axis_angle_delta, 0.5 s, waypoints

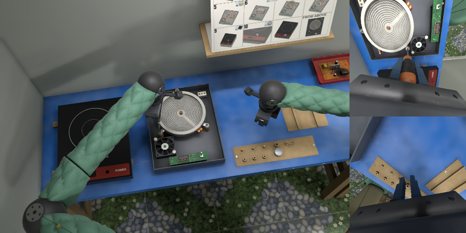R 656 -121 118, 0 0 -100, 74 -67 0, 14. L 753 265 202, 0 0 -100, -90 44 0, 29. Base. Camera 105 317 1415, 46 -8 -89, -26 -96 -5

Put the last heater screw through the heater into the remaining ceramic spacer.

right position: 0.0 0.0 0.0
left position: -0.1 0.1 -0.3; rotation: 0.00 0.00 -1.00 63.0; gripper: 0.0
base: 0.0 0.0 0.0
